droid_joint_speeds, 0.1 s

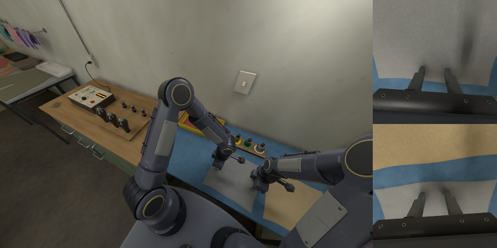R joints -28 37 -29 125 -8 23 104, 363 -181 855, 0 0 -100, -100 6 0, 40. L joints -15 49 18 112 -49 42 -22, 375 14 855, 0 -1 -100, -100 6 0, 40. Torso joints 528. Base. Camera 42 36 1539, 58 31 -76, 47 -88 0

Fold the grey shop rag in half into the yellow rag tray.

[0.02, 0.03, 0.01, 0.00, 0.01, -0.03, -0.01, 0.63, -0.01, 0.03, 0.00, -0.02, 0.00, 0.00, 0.01, 0.64, 0.000, 0.000, 0.000, 0.00]
